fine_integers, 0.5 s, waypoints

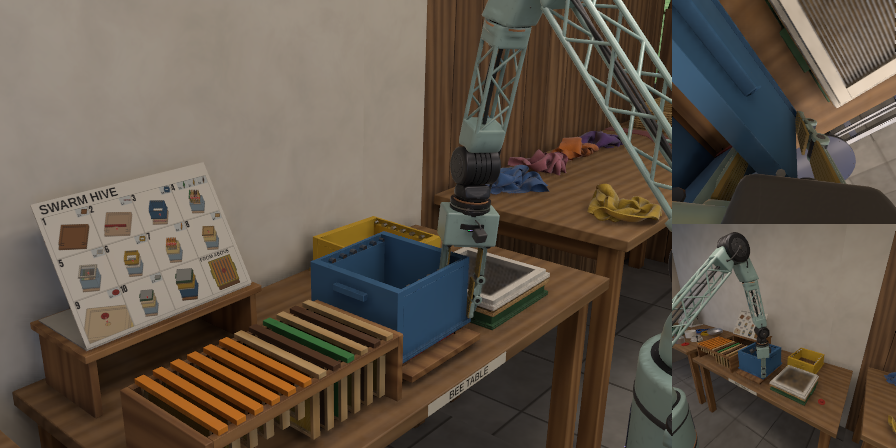R 622 -120 87, 6 5 -100, -68 -73 -7, 47. Base. Camera -290 1264 874, 64 -69 -34, -73 -68 -1
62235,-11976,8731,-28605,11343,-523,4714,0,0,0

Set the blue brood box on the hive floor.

62148,-12227,8987,-28274,11393,-614,4099,0,24,3
